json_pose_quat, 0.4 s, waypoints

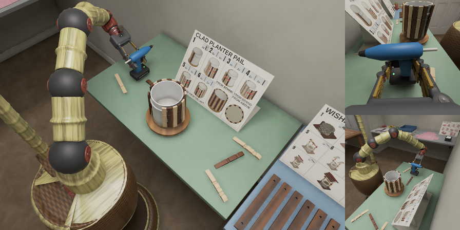R 566 285 105, -2 -87 -49, -100 2 2, 54. Base. Camera 23 -472 1001, 40 38 -83, 69 -72 0
{"arm": {"position": [0.566, 0.285, 0.105], "rotation": [0.364, 0.609, -0.613, 0.348], "gripper": 0.054}, "base": [0.000, 0.000, 0.000]}

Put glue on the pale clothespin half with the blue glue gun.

{"arm": {"position": [0.590, 0.296, 0.083], "rotation": [0.336, 0.638, -0.584, 0.373], "gripper": 0.053}}
